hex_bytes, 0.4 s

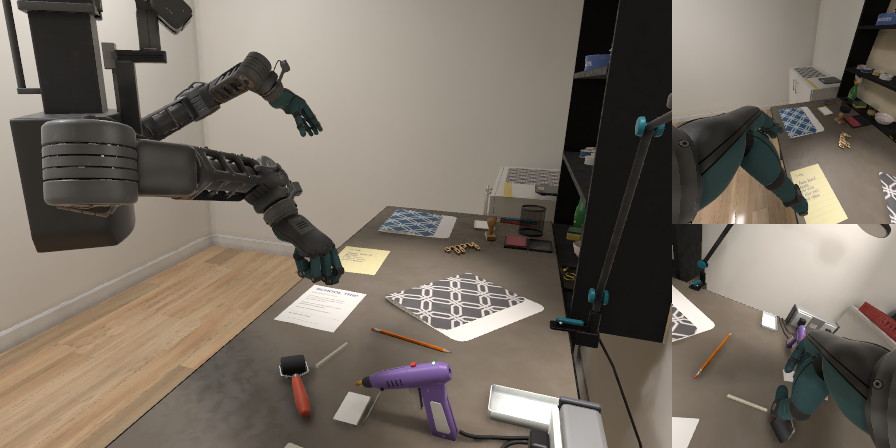R -28 358 809, 12 99 3, 74 -7 -67, 13, tips 17 27 106, 17 65 108, 6 43 74, -9 40 66. L -71 128 1352, 50 85 -16, -32 0 -95, 96, tips 15 12 123, 21 -106 124, 4 -106 125, -13 -107 122. Base. Camera 514, 0 29 96, 100 0 0

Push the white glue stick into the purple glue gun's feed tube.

675873B408A573D71AE627FC8107FA8047DA7F38017FD7ED7F88007F0800800800800800800000800800800800800800800800800800800800800800800
